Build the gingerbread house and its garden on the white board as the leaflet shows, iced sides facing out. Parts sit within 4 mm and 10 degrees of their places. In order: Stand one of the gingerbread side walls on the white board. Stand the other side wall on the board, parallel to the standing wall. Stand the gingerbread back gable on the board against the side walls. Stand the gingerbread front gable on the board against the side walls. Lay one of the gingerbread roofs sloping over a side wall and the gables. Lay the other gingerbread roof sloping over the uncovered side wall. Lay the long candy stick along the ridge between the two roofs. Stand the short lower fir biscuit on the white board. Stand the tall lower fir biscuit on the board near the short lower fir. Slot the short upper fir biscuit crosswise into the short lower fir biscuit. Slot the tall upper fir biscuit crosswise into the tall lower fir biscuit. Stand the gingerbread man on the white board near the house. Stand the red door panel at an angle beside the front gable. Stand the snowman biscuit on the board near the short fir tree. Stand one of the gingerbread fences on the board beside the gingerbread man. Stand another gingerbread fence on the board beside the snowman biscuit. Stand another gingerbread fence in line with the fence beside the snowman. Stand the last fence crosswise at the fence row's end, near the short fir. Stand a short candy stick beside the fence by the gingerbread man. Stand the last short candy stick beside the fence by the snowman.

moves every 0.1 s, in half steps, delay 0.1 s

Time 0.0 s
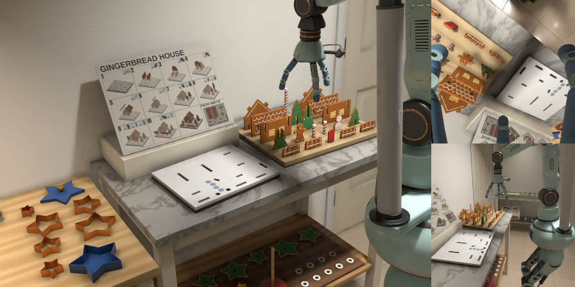C526 R568625595500600499420499440142t500418647i571541647m429541647e622529536

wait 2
R501500502 B500500501
R504500502500502500500 B500500503
R505500504 B500500505
R506500505500502500500 B500500506
R508500504500504500500 B501500507
R509500506500504500500 B501500509
R510500508500504500500 B501500510
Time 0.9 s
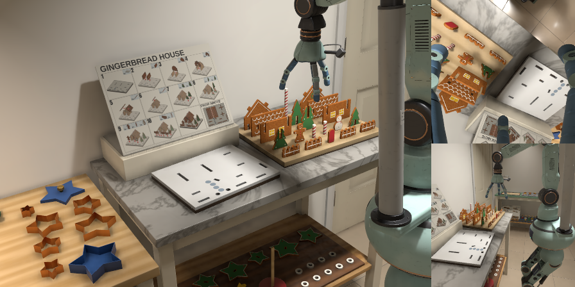C526 R568624596500600499419499441142t500418647i571541647m429541647e622529536

R510500508500504500500 B500500512
R513500508500506500500 B500500513
R514500510500506500500 B501499514
R514500510500506500500 B501499515
R515500511500506500500 B501500516
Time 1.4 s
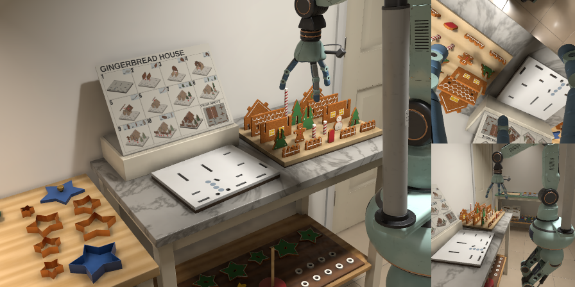C526 R568624595500600499419499441142t500418647i571541647m429541647e622529536

R517500510500506500500 B501500517
R518500512500508500500 B501500519
R519500514502508499500 B501500519
R519500514502508499500 B501500520
R519500514500508500500 B501500521
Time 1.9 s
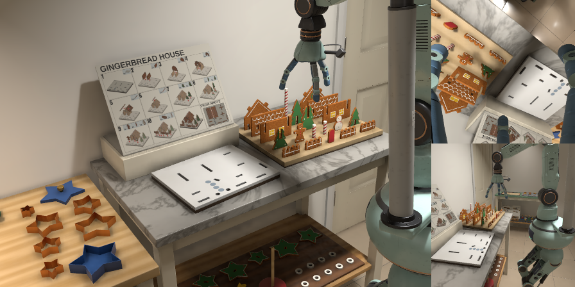C526 R568625596500600499420499441142t500418647i571541647m429541647e622529535

R520500515500508500500 B501500522
R523500516500510500500 B501499522
R523500516500510500500 B501499523
R523500516500508500500 B501500523
R523500516500508500500 B501500524
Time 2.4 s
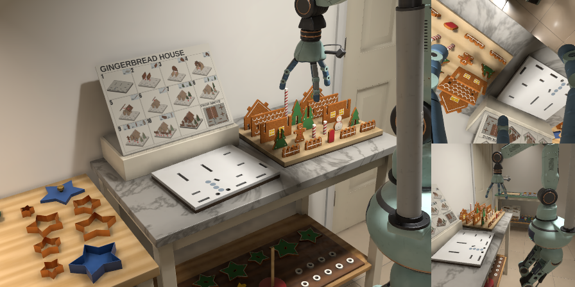C526 R568625596500600499419499441142t500418647i571541647m429541647e621529535

R523500516500510500500 B501500524
R524500517502510499500 B501500524
R523500516502510499500 B501499525
R523500516499510498500 B501499525
R524500517499510498500 B502500524
